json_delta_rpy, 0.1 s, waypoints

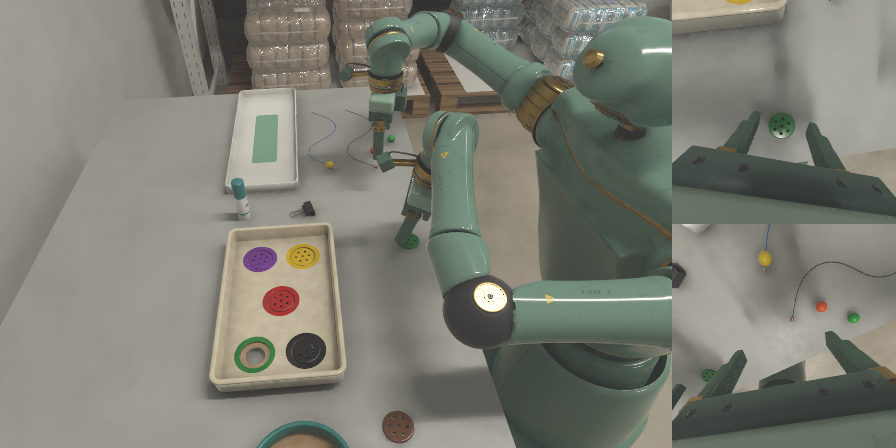R 466 -316 96, 0 0 -100, -34 -94 0, 110. L 466 -95 48, 25 -10 -96, -40 -92 -1, 64. Camera 673 515 656, -9 -72 -69, -99 14 -2

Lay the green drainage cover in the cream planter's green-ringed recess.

{"right": {"position": {"x": 0.1, "y": -0.3, "z": -0.1}, "rotation": {"roll": -0.1, "pitch": -0.4, "yaw": 0.8}}, "left": {"position": {"x": -1.6, "y": -0.2, "z": -7.6}, "rotation": {"roll": 0.0, "pitch": 0.3, "yaw": 0.0}}}
